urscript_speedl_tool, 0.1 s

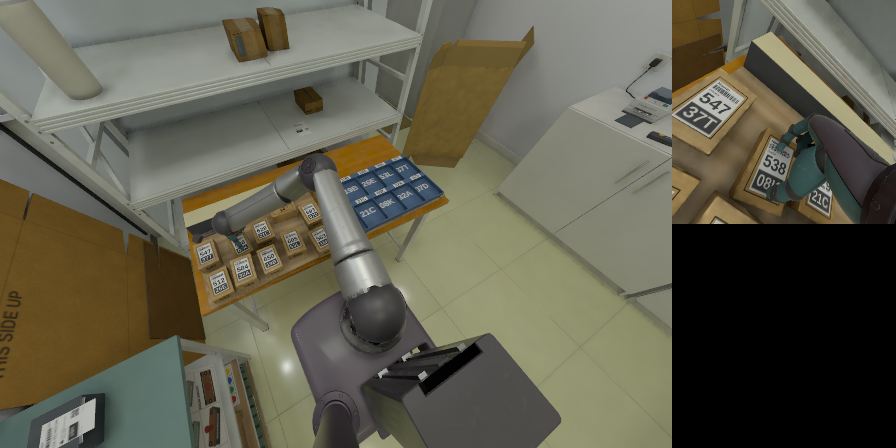R -404 801 459, 6 99 -11, -52 13 85, 39, tips 10 -1 124, 22 62 125, 7 44 67, -10 42 59, -22 41 53. Base. Camera 1618, 0 83 56, 100 0 0

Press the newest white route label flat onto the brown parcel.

speedl(in_tool([-0.007, -0.108, -0.039, -0.23, -0.03, -0.21]), a=5)
rq_move(167)
set_thumb([0.000, 0.047, -0.004])
set_index([-0.036, 0.017, -0.001])
set_middle([0.000, 0.000, 0.010])
set_ring([0.000, 0.000, 0.015])
set_little([0.000, -0.005, 0.015])
set_base([0.000, 0.000, 0.00])
